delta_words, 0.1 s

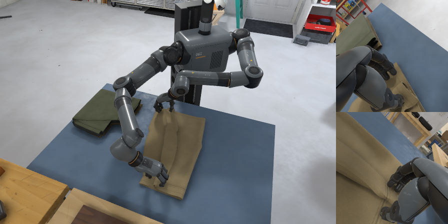R -48 872 499, 11 99 -4, 96 -11 -24, 41, tips 16 18 123, 26 75 125, 6 76 124, -15 75 121. L -10 870 924, 6 100 -2, 92 -7 -39, 40, tips 17 -18 124, 26 -75 124, 6 -75 124, -15 -75 121. Base. Camera 1701, 0 70 72, 100 0 0

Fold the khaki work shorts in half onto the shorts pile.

R left 7 away 3 tipaway 1 tipleft 1 close 1t500500500i500500499m500500500r500500500 L left 6 away 2 tipleft 1 close 1t500500500i500499501m500499500r500500500 B500500500
